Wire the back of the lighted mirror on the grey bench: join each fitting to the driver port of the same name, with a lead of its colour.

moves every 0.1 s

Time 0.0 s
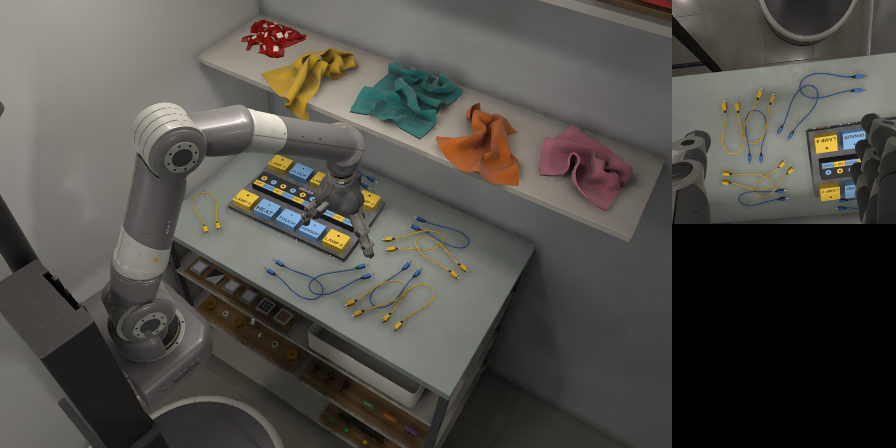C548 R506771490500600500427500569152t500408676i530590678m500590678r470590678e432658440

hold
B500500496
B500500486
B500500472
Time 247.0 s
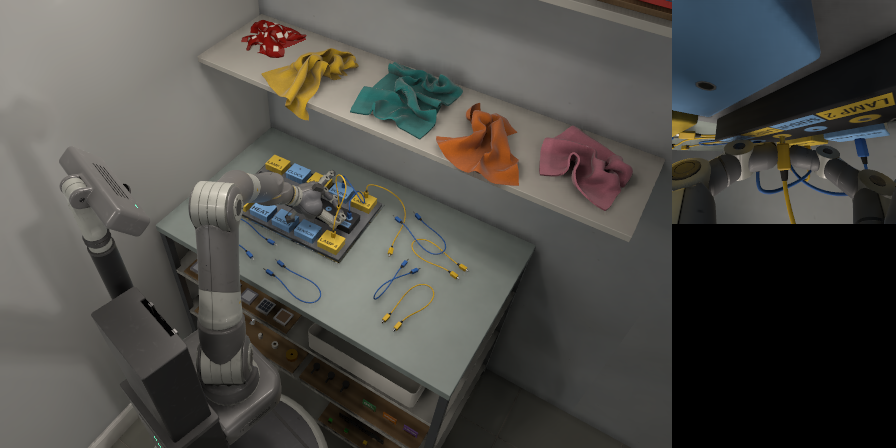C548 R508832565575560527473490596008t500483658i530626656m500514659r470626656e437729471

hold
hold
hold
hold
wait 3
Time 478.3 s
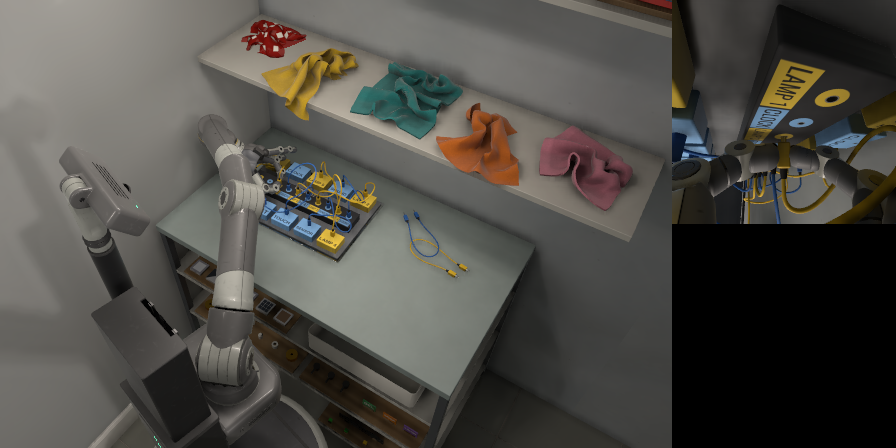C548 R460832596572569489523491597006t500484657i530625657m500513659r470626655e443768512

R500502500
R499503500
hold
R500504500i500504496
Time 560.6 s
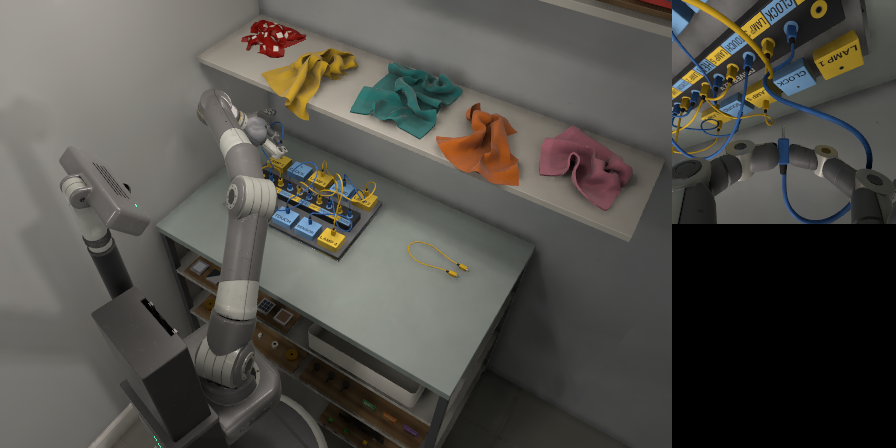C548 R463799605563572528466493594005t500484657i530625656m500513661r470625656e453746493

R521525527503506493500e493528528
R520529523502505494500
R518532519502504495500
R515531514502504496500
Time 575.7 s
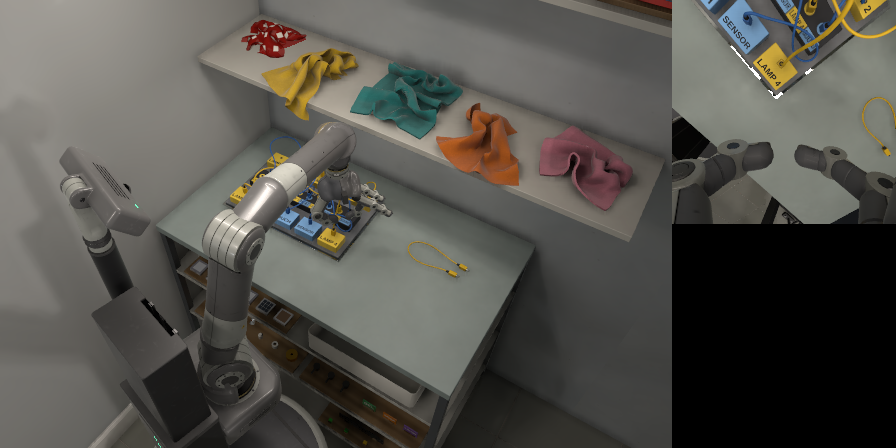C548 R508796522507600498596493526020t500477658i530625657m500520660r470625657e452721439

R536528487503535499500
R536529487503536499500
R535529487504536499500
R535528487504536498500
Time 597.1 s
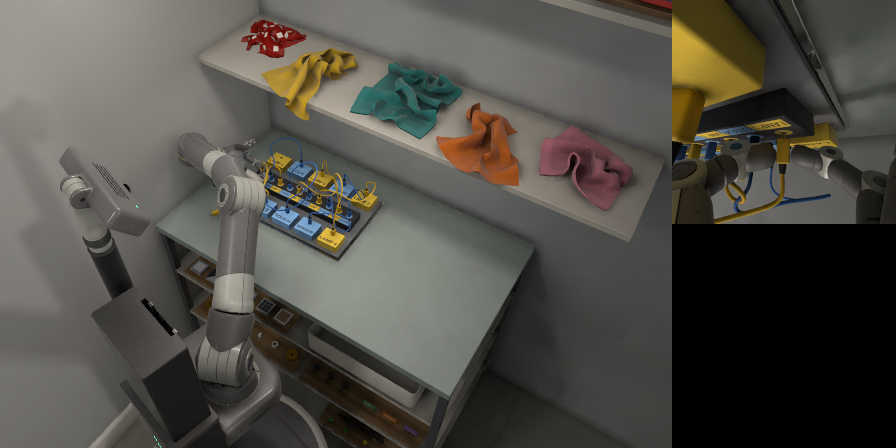C548 R444831609568564535457497590015t500480658i530622660m500518660r470621660e445756504

R500497500497499507500i500503497m500502500r500503497
R501495500494499514500t500501500i500502498m500499500
R501493500492499520500r500503497
R500492501490499524500r500503497e528505498
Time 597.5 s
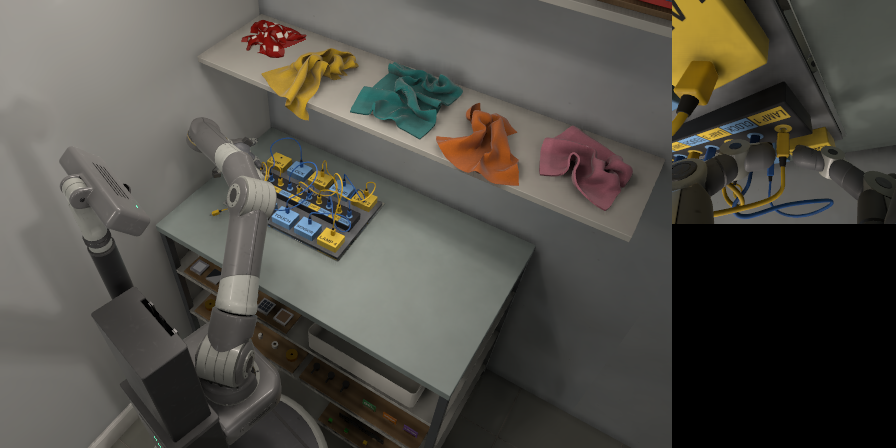C548 R444829609551581529457495590015t500480658i530625657m500518660r470619662e451756502

R500492501491499523500t500501500r500503497e526508501
R501494501493499518500r500503497e520508501
R500497500496499510500r500506495e510505501
hold
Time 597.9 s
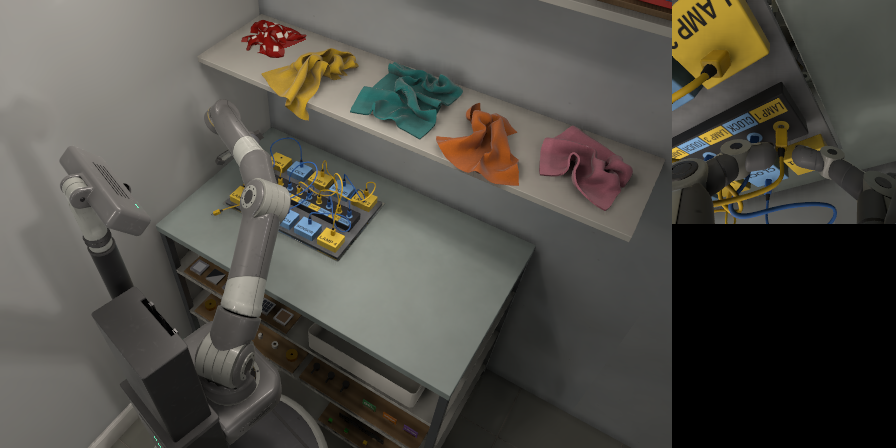C548 R443827609531592522457493590014t500480658i530625657m500518660r470620661e459759503

R500499500500500501500r500507493
Rr500503497
Rt500504500m500496500
Rt500505500
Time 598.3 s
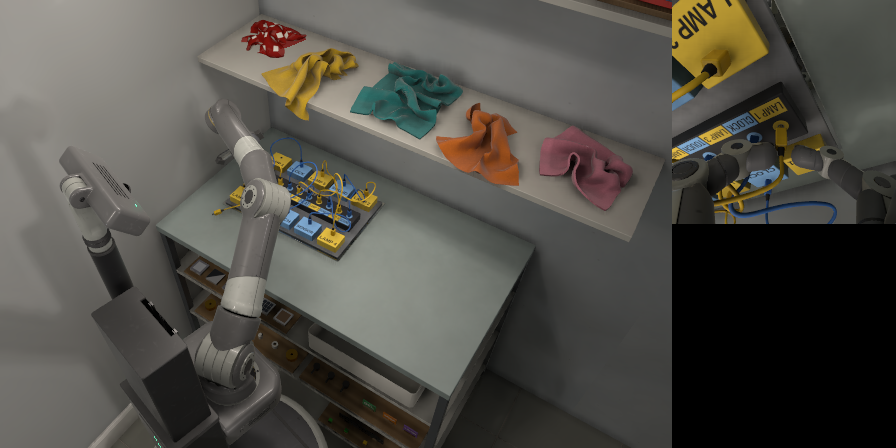C548 R444827609531593522457493590011t500482658i530625657m500516660r470621660e459759502

R501500500m500495500
R502500500t500501500m500495500
Rt500498500m500495500
Rt500500499m500499500
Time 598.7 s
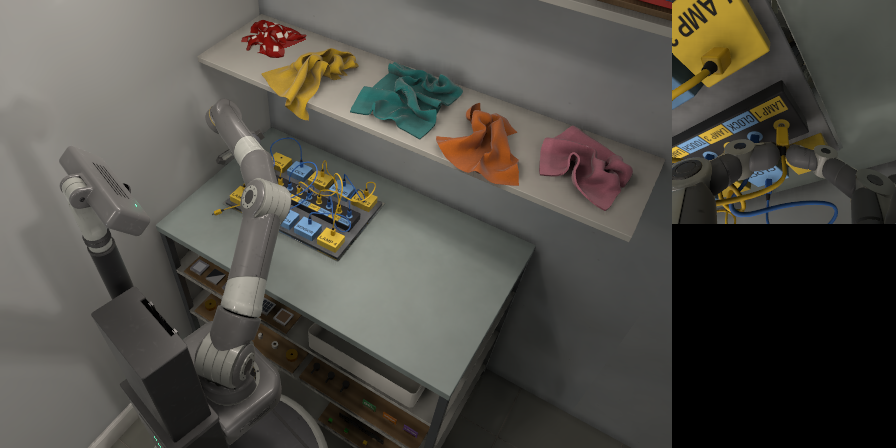C548 R444827609531593522457493590005t500483658i530625657m500512660r470621660e460759502

Rt500508496i500496503m500489494r500501499
Rt500516491i500493506m500479485r500498502
R500500499t500520487i500493506m500471478r500494505
R499500500t500520487i500492506r500492506
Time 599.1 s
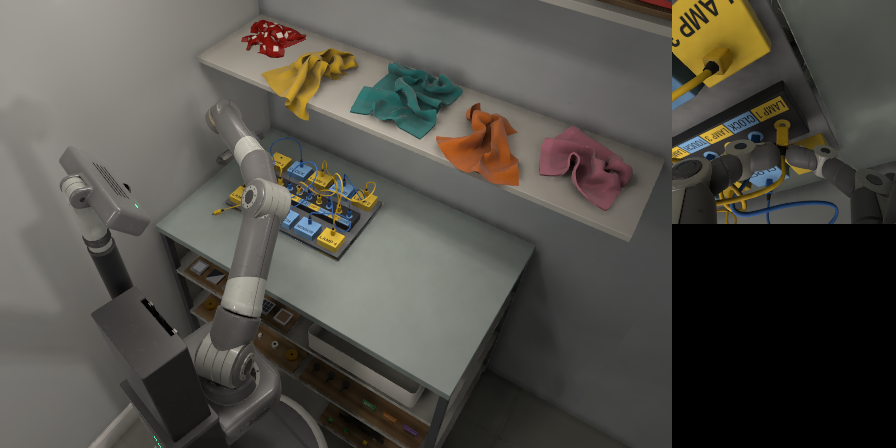C548 R444827609531593522457493590005t500484658i530618663m500512660r470617663e460759502

R499501500t500521486i500492506r500492506
R499504501i500492506m500470478r500494505
R499507501i500492505r500494504
R500509501i500492505r500496503
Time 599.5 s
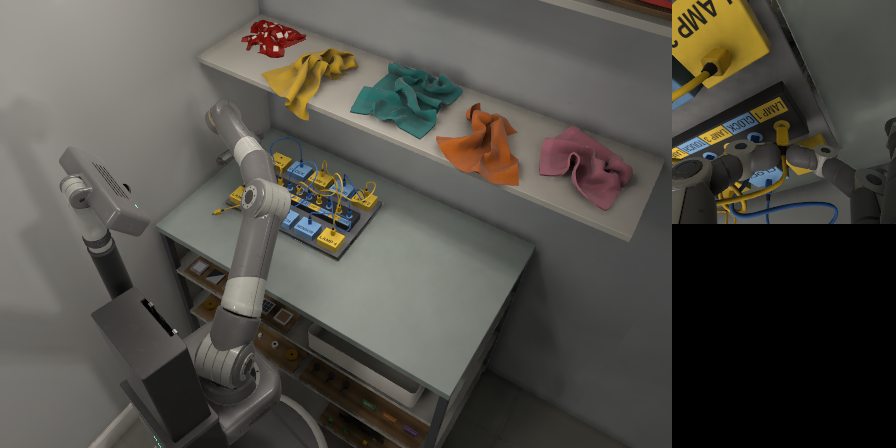C548 R444827609531592522457493590005t500484658i530608670m500512661r470608671e460759502

R501511501i500492505r500498501
R501514501i500492505
R501514501
R502513501
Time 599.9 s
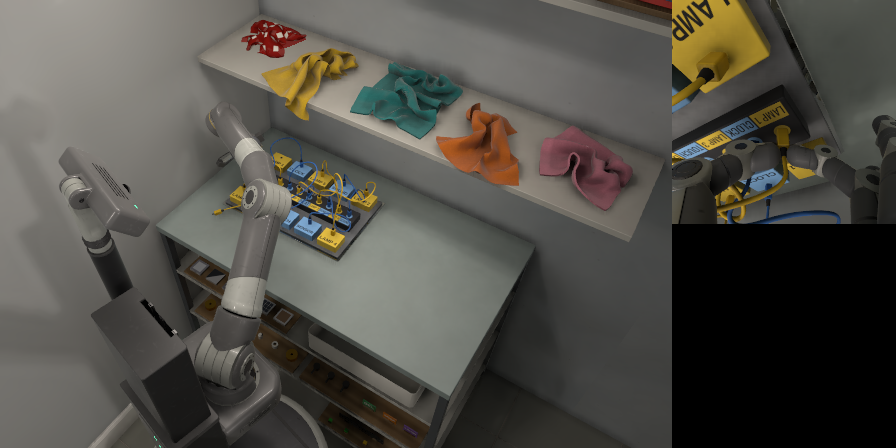C548 R444829609531592523457492590005t500484658i530600675m500513660r470603673e460759503

R502516502
hold
hold
R501507501
R500501500
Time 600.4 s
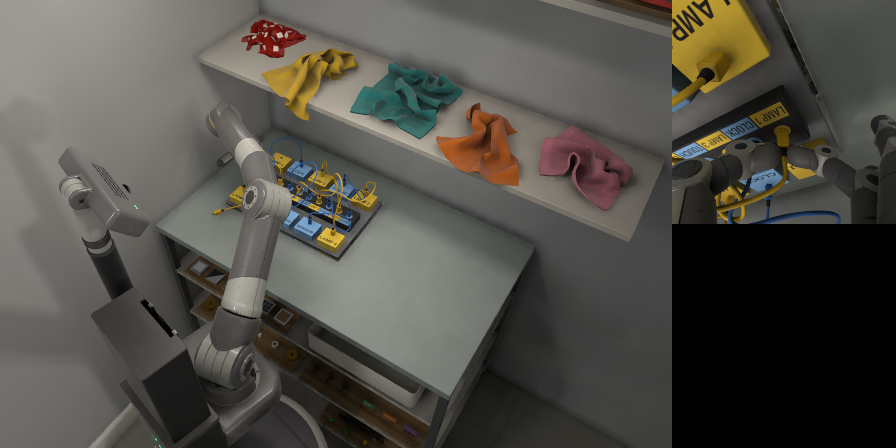C548 R444829609531592522457493590005t500484658i530599675m500512660r470603673e460759502

R500499500
hold
hold
R500498500t500519488i500503498m500472480r500504498
R500497500t500509493i500512493m500485489r500509494
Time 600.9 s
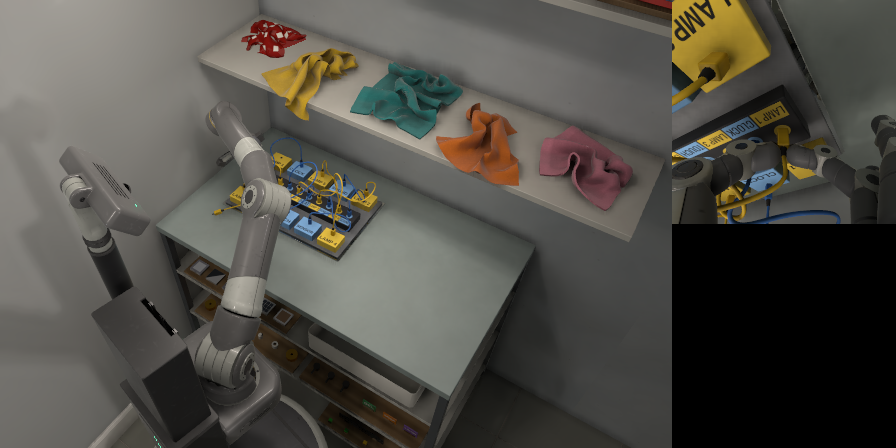C548 R444829609531593522457493590004t500485659i530600674m500512661r470605672e460759502

Rt500497498i500519487m500501497r500515489
R500497500t500493499i500516489m500508499r500512491
R497497498501500498500t500492500i500513490m500509500r500509493
R492496495502500496500i500510492r500509492
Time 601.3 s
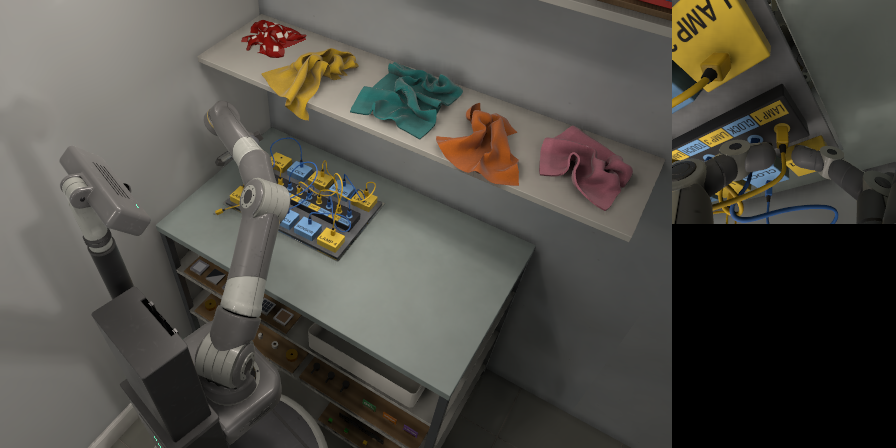C548 R443828609532592522457493590015t500480658i530618662m500518659r470617663e459758502

R485492492503501495500t500495500
R481489488503502494500t500498500m500501500e488490495
R476484483501503497500t500501500
R474480479499504502500m500499500r500501499
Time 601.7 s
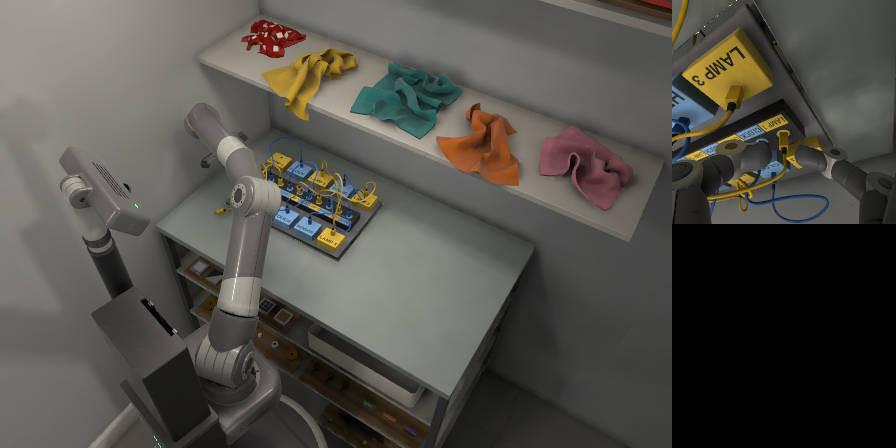C548 R434822602538589524460493591021t500476658i530625657m500521660r470624657e454753499

R473481473496505509500
R473487468493506514500
R474497466492506518500e519496491
R475508466492506521500
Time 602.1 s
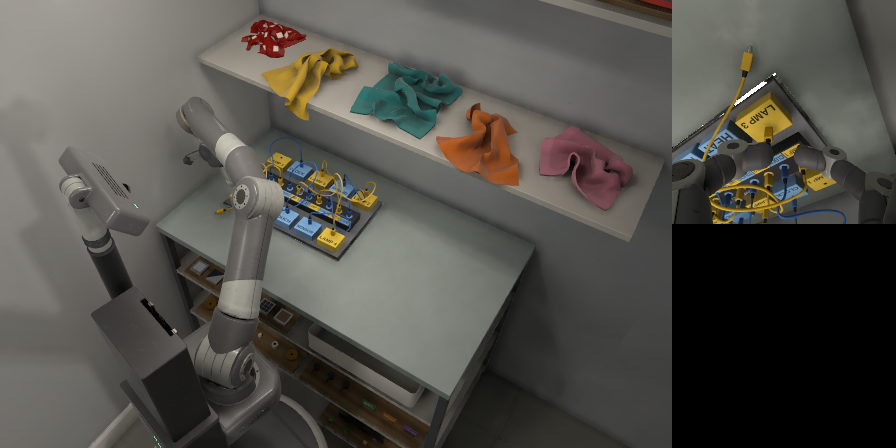C548 R421818588519597514469492595019t500478658i530625657m500520660r470624657e457749495

R478520469492506523500
R480528472492506524500
R485533477492505522500
R489533483494503520500e540527502
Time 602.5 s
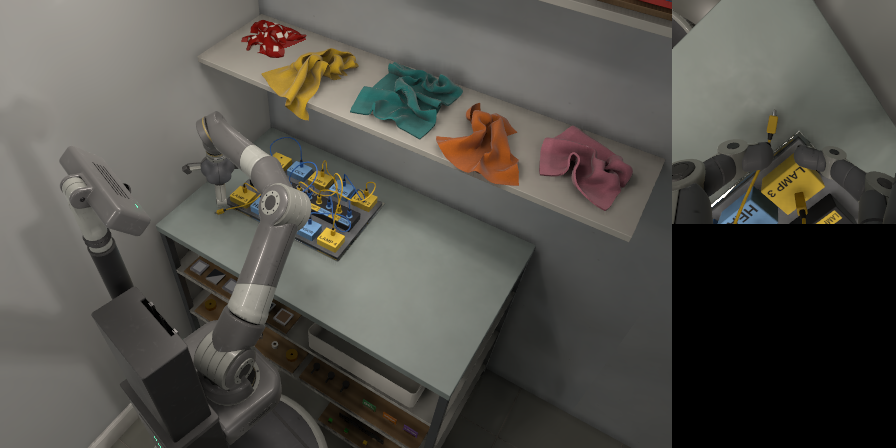C548 R412830577488599504479494598019t500478658i530625657m500520660r470624657e472753492

R492527489496502515500e532524502
R497519494497502509500e520517502
R498509497
R500504500500500502500
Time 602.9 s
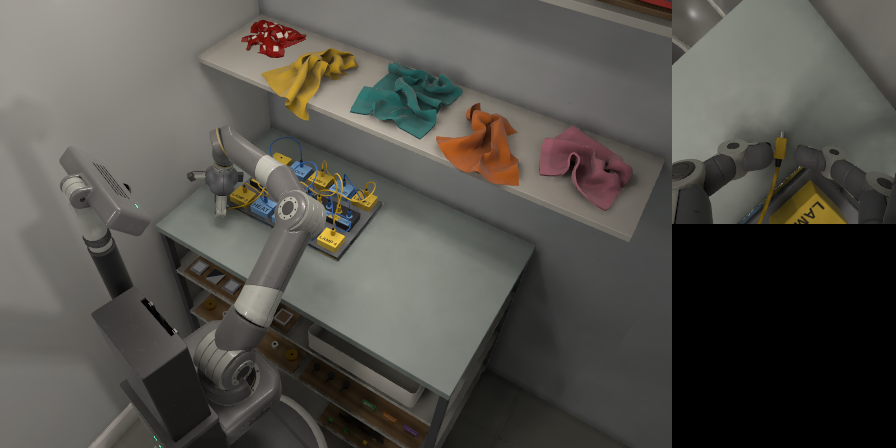C548 R410837575477597501482495598019t500478658i530625657m500520660r470624657e481760493

hold
hold
R501502500500502501500
R503504500500503501500
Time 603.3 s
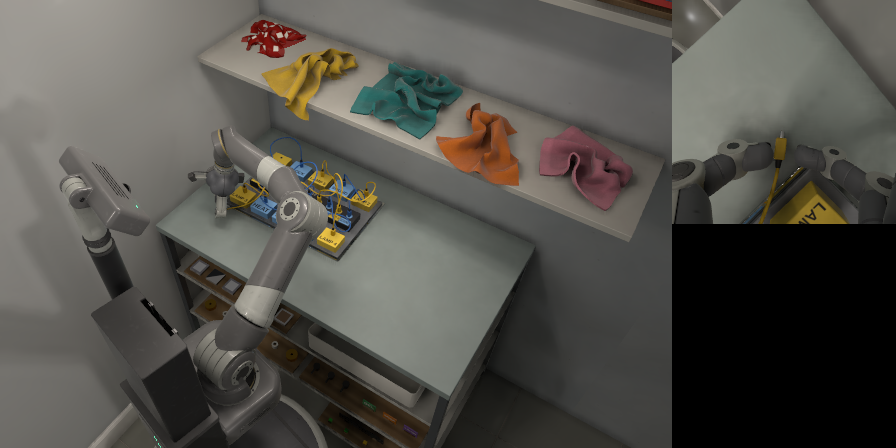C548 R410838575476597502484494598019t500478658i530625657m500520660r470624657e482761493

R505507500500504502500
R504510500500505502500
R503510500500504502500
R501509500500502501500
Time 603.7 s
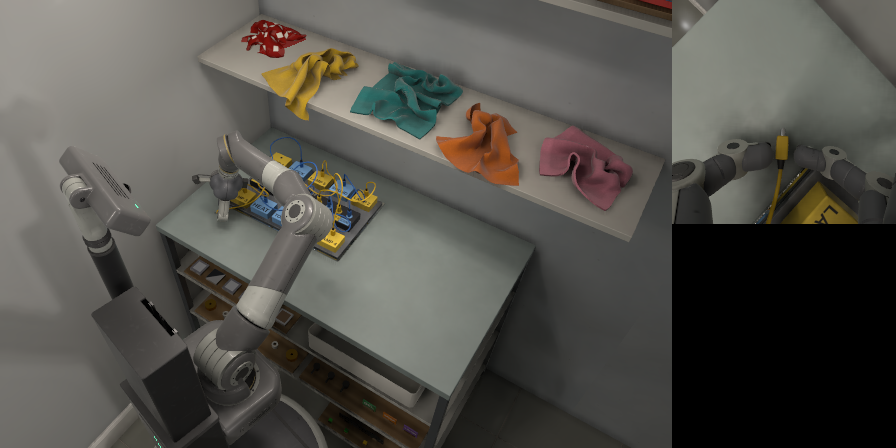C548 R412842575473596503489494599019t500478658i530625657m500520660r470624657e485762492

R501507500
R501504500
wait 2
R500500500
hold
Rt500504500m500496500
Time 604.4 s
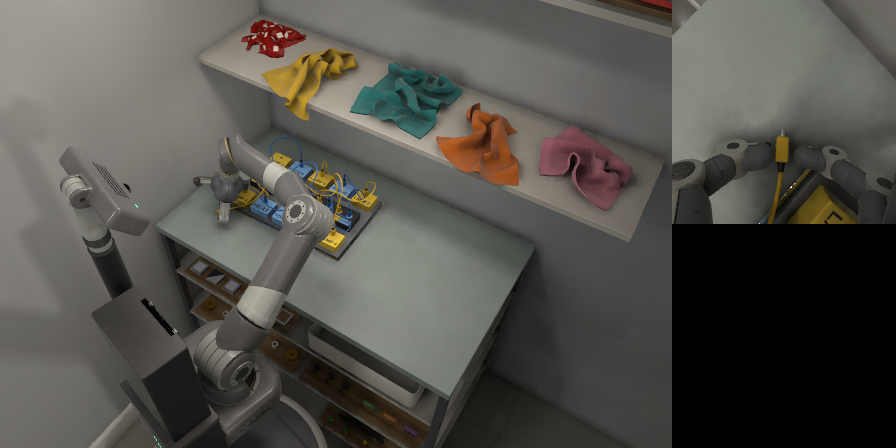C548 R412844575474596503490494599019t500478658i530625657m500520660r470624657e486763492

Rm500495500
R499501500t500504500m500495500
Rt500504500m500495500
Rm500495500
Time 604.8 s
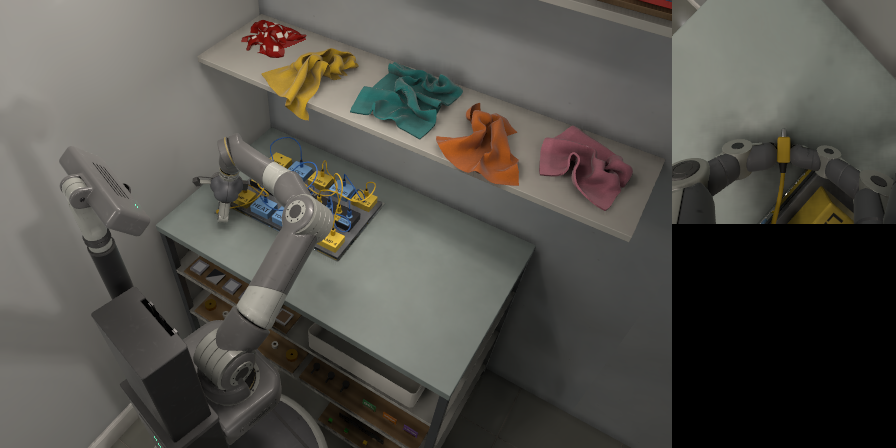C548 R412844575474596503490494599010t500482658i530625657m500515660r470624657e486763492

R500500500t500501499i500499501m500496498r500499501
Rt500506496i500496503m500488493r500496504
Rt500511493i500492506m500481487r500493505
Ri500492506r500492506
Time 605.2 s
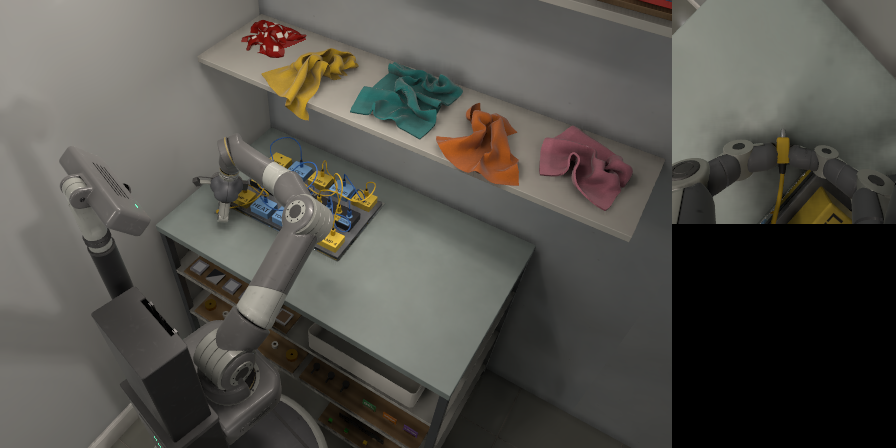C548 R412844575474596503490494599007t500483657i530620661m500513659r470621660e485763492

Rt500508496i500492506m500486493r500492506
Rt500505498i500492506m500491496r500492505
Rt500507497i500492505m500489495r500492505
Rt500508496i500492505m500486493r500492505
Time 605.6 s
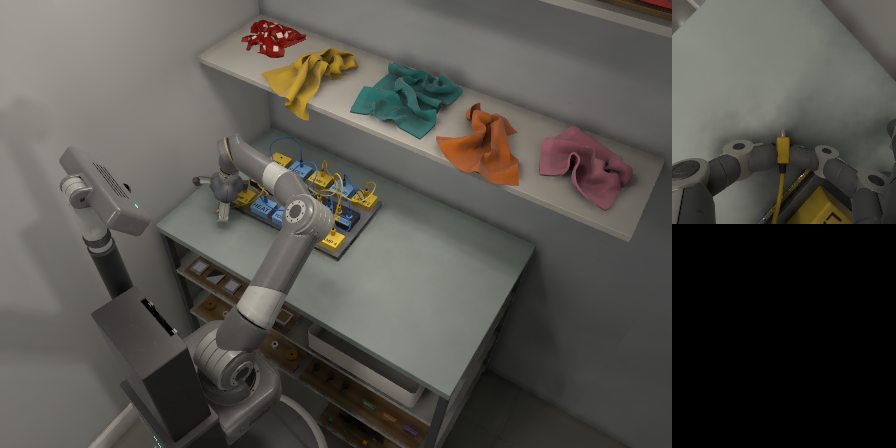C548 R412844575474596504490493599007t500483657i530611667m500513660r470614664e486763492

R500500499t500510495i500492505m500483490r500492505
R500497499500500499500t500512494i500492505m500481489
R501492499500499498500t500513493i500492505m500479487
R502484500500498495500i500492504r500494504
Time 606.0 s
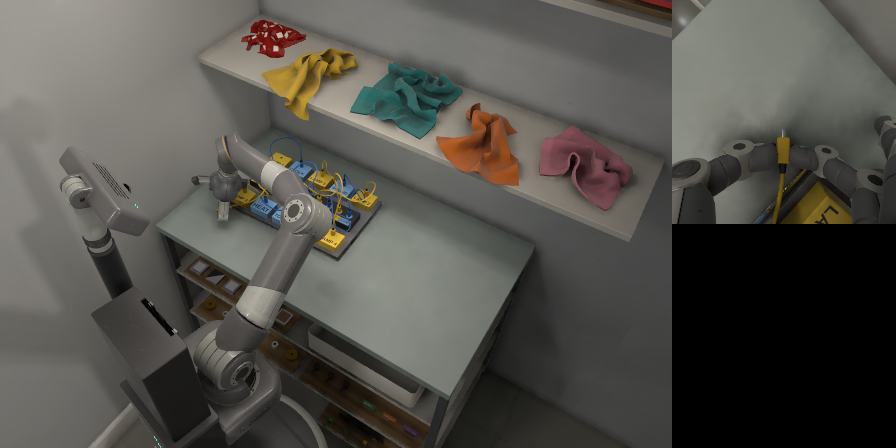C548 R412841575476597504488493599006t500483657i530600674m500513659r470607669e485762491

R504477503500497491500t500509495i500494503m500484491r500494504e482485500
R507469508502494486500t500507496i500495502m500487493r500494504e471480501
R511464513503492482500t500508496m500485492r500494504e462477501
R514462519504490479500t500510495m500483490r500494503
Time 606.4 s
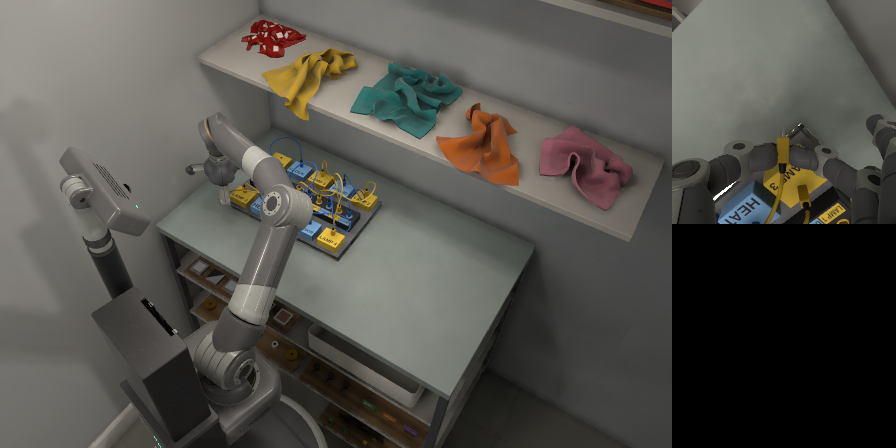C548 R417827579498600506477494597006t500483657i530594676m500513660r470601673e473753491

R518464525505490477500t500511494m500481489r500493503
R521472531507490477500t500513493m500479487r500495503
R523481536508490478500
R526490540509491479500
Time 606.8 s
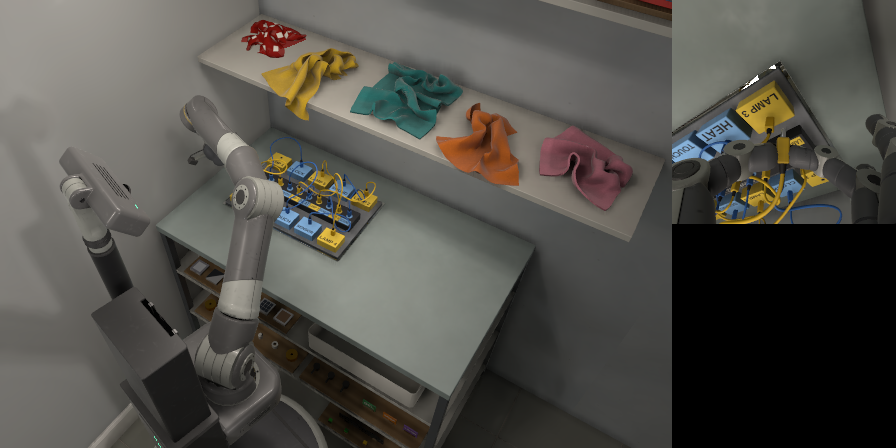C548 R427816594528594517461495592006t500483657i530594676m500512659r470595676e456749494

R527496543510491480500e483508513
R527502543510492481500e489512514
R526508543510492483500e492513514
R524512540510493484500e494514513
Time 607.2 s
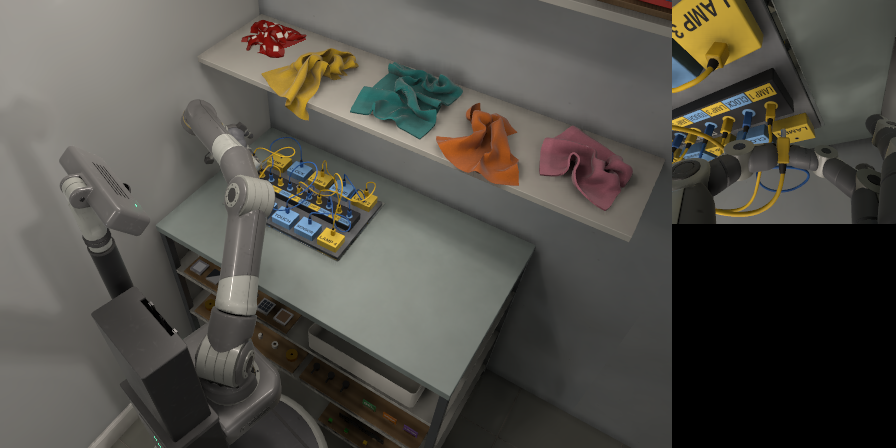C548 R438817610547583531451495587006t500483657i530594676m500512659r470595677e451753500

R524514536509495486500
R523515531508497488500
R522515526507499490500
R521513521506500492500
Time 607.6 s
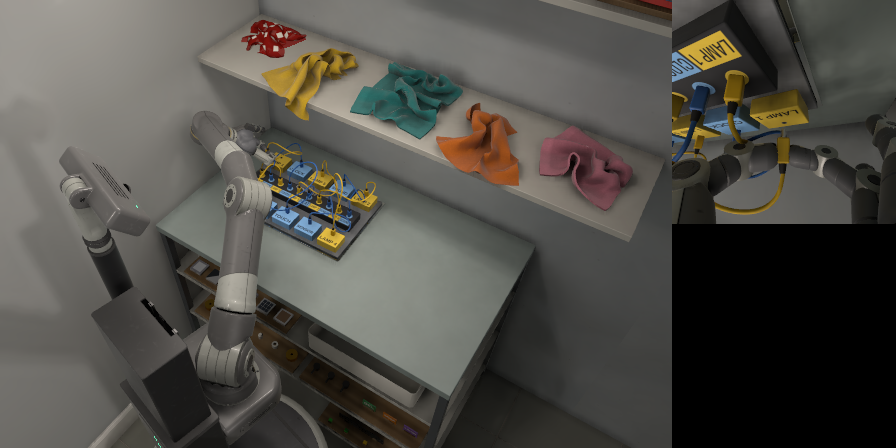C548 R449823624559569541446496584006t500483657i530594676m500512659r470595677e448760506

R520511518505500494500t500512494m500480489r500499500
R520507514503500496500t500511495m500482490
R517504511502500497500t500507497i500497501m500487494r500497501
R513503508t500506497i500498501m500489495r500499500
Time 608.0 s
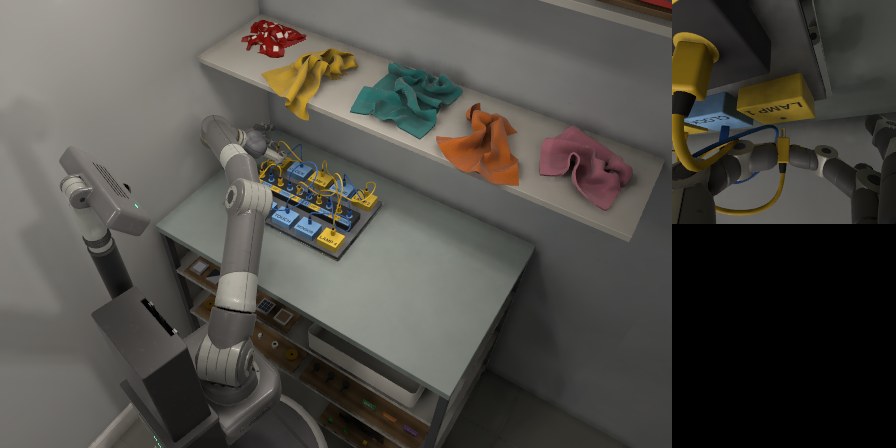C548 R458826631565563544447496585006t500483657i530593677m500513660r470593677e448765509

R508502505501500498500i500499500e504507504
R504501502i500501499r500501500e503505502
Re501501500
hold
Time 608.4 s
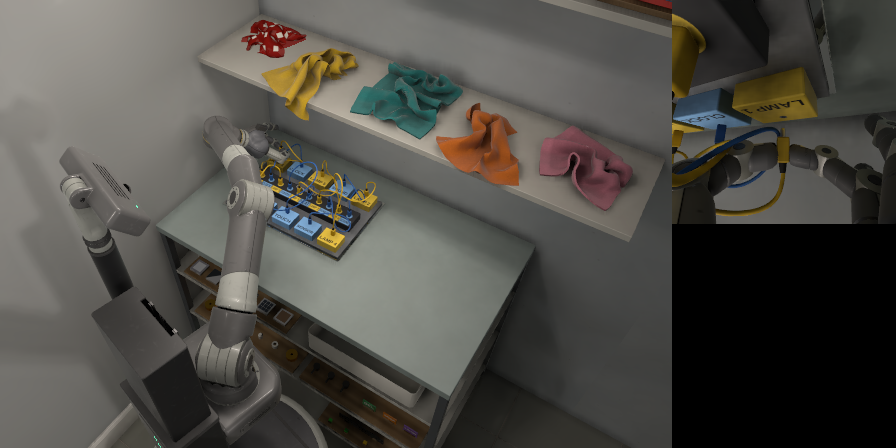C548 R460827632565562544447496585007t500483657i530593677m500513660r470594677e449767510

hold
R500503500
R500505500500500499500
R500506500500500498500
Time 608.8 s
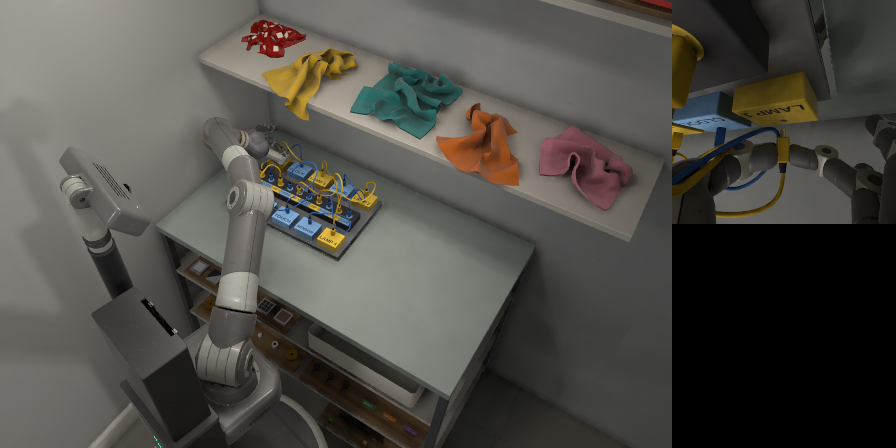C548 R460828632566561544447497585007t500483657i530593676m500513660r470594677e449767511

R499506500
R499503500500500499500
hold
R500500500
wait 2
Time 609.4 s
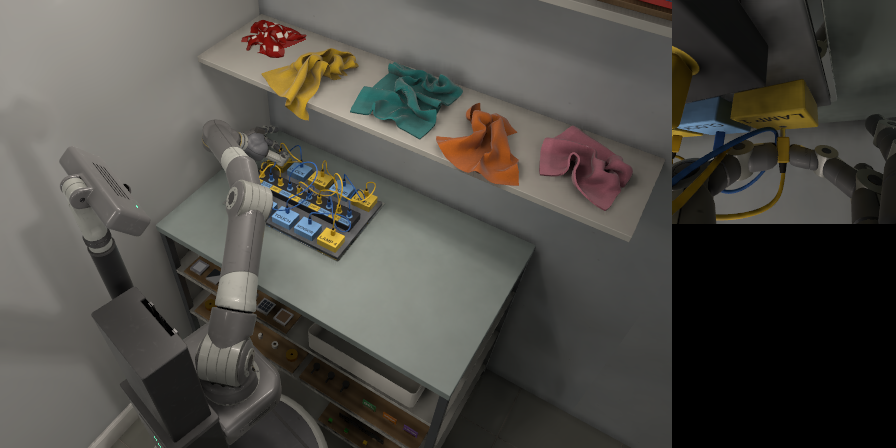C548 R459829632567560544447497585007t500483657i530593676m500513660r470594677e448768511

hold
R500501500
hold
R500502500
R500503500
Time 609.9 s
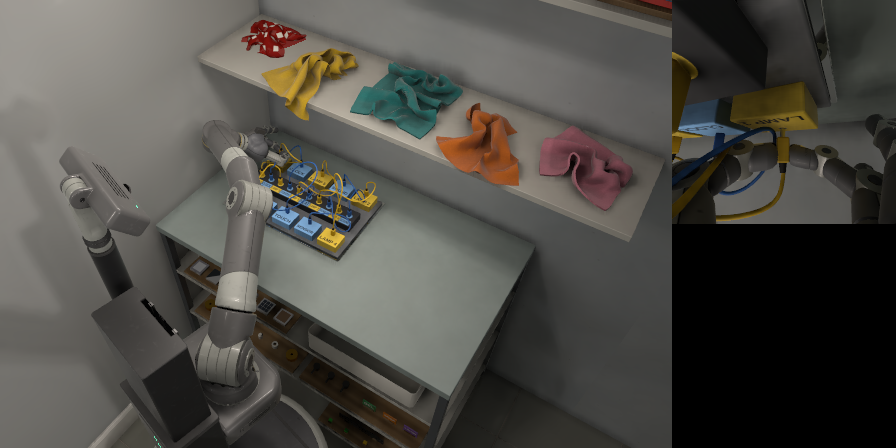C548 R459830632567560544447497585007t500483657i530593676m500513660r470594677e448768511

R500503500500500501500
R500503500t500508496i500501500m500487492r500501499
R500503500499500501500t500510495m500484491
R500504500t500511494m500482489
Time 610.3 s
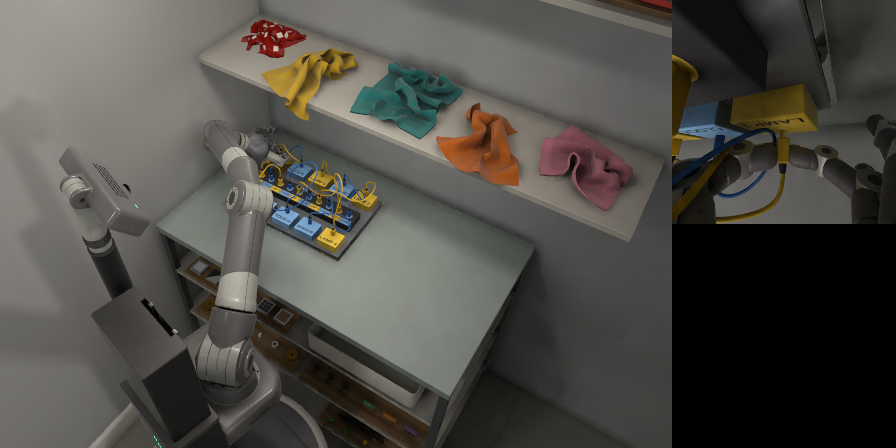C548 R459830632566561543447497585006t500483657i530595676m500513660r470594676e448768511

Rt500512493m500480488
Rt500514493m500478487
Rt500515492m500476485
hold
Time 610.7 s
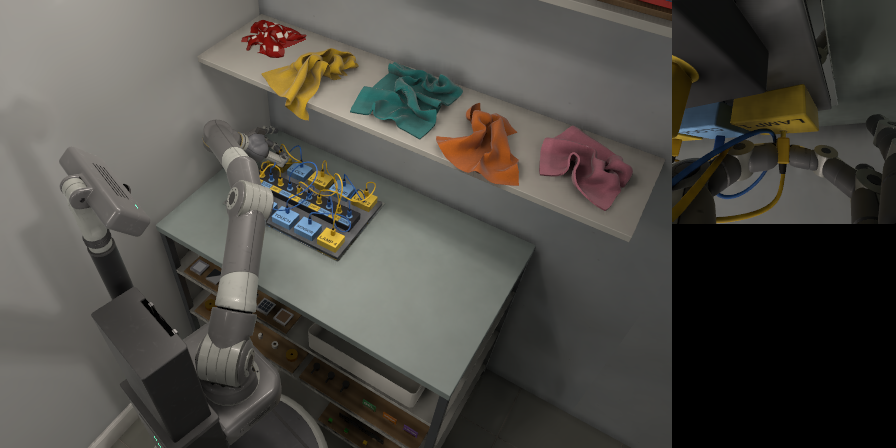C548 R459830632566561543447497585006t500483657i530595676m500512660r470595676e448768511

hold
hold
R499504500
R499505500
R499506500
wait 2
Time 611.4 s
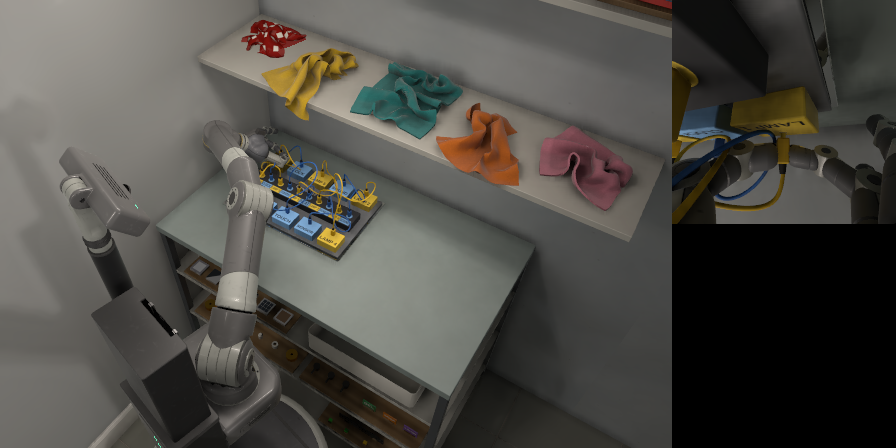C548 R459831632566561543447497585006t500483657i530595676m500512660r470595676e448769511

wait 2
R500502500t500513493i500503499m500479487r500503499
R500500500t500507496i500514493m500489493r500514493
Rt500500499i500521488m500501499r500519489
R500500500499500502500t500497501i500516490m500505501r500521487
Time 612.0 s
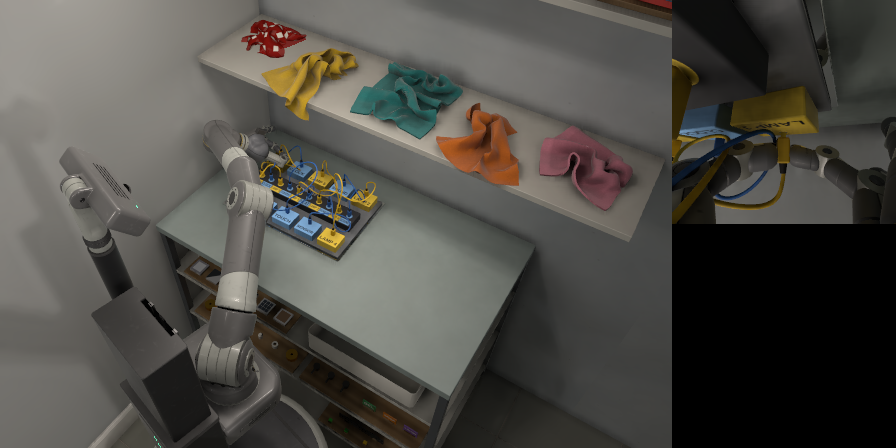C548 R459831632566562543447497585008t500483657i530610668m500514660r470609668e448768511

R500496500496500509500t500497501i500516489m500505500r500518487
R500492500492499517500t500497501i500512490m500504500r500512491
R501490500490499520500m500502500
R500491500491499519500t500499500m500500501
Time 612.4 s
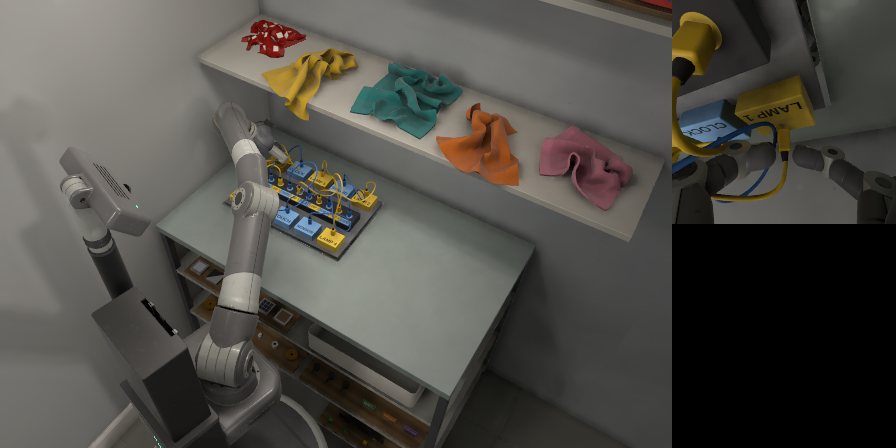C548 R459828631548580535447494585015t500480658i530623658m500518660r470624658e451770512

R499494500495499512500m500499500
R500497500498500505500t500501500
R500500500
hold
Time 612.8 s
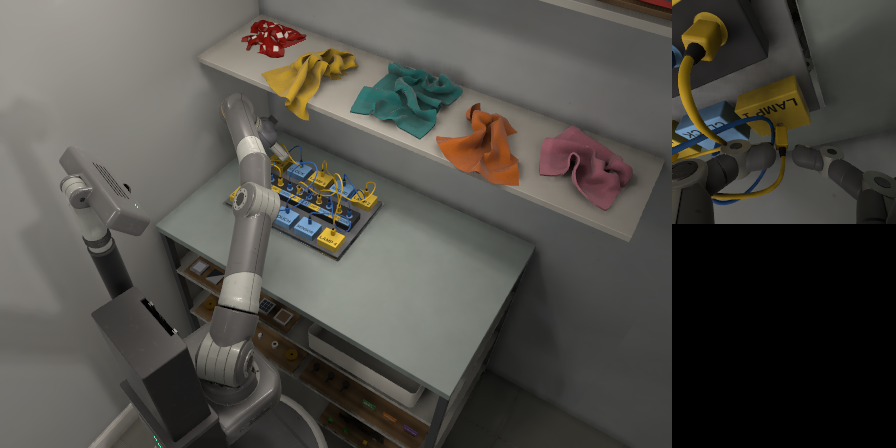C548 R458827631541585533447493585014t500480658i530624657m500518660r470625657e452772513

hold
hold
hold
Rt500505500m500495500
R499499500
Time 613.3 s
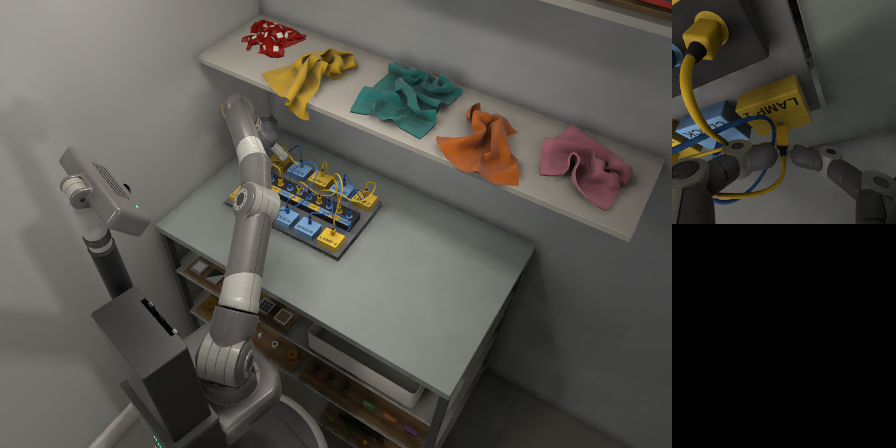C548 R458827631542585533447493585012t500481658i530624657m500517660r470625657e452772512

Rm500495500
Rt500504500m500495500
Rt500499499m500499499
Rt500507496i500498502m500487493r500498502
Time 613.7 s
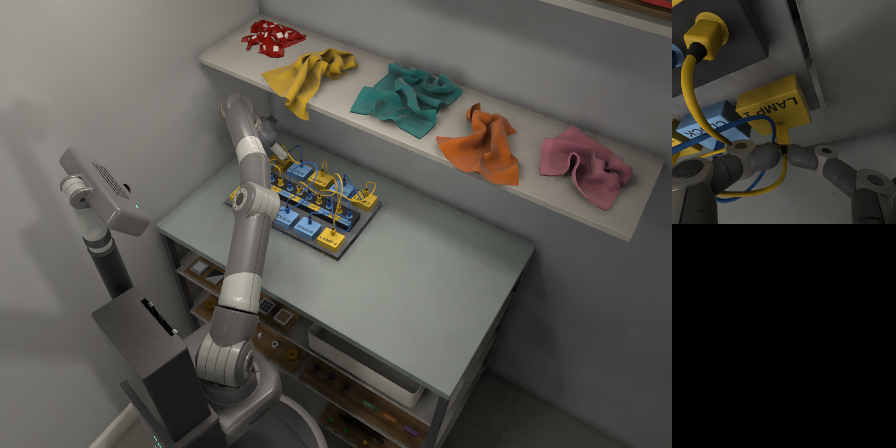C548 R458827631542585533447493585006t500484658i530624657m500513660r470625657e452772512

Rt500515490i500495504m500477484r500494505
Rt500520487i500493506m500470478r500493506
R501500500i500492506r500492506
R501501500i500492506r500492506
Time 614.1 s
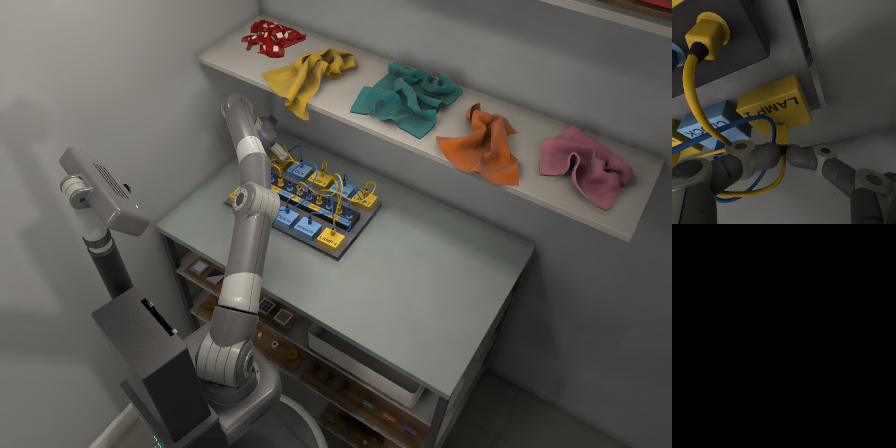C548 R458827631542585533447493585005t500484659i530617663m500512660r470616664e452772512

R502503500t500521486i500492506m500470478r500492506
R502506501i500492505r500492505
R502509502i500492505r500492505
R502512502i500492505r500492505
